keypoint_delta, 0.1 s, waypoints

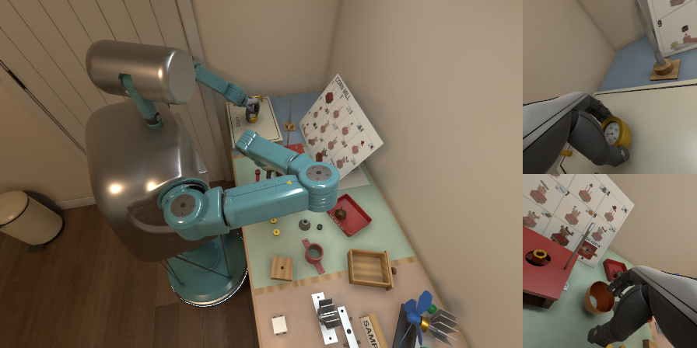R 46 758 515, 0 100 0, 98 0 -21, 72, tips 15 3 124, 21 90 125, 4 90 126. L -74 834 963, -1 100 0, -50 0 -87, 52, tips 16 -12 124, 21 -79 126, 4 -80 125. Base. Camera 1666, -3 81 59, 100 4 0

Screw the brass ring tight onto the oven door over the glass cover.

R500500500504500499495500501t500501500i500500500m500500500 L500500500485500540516500460t500483498i500513498m500506499 B500500500
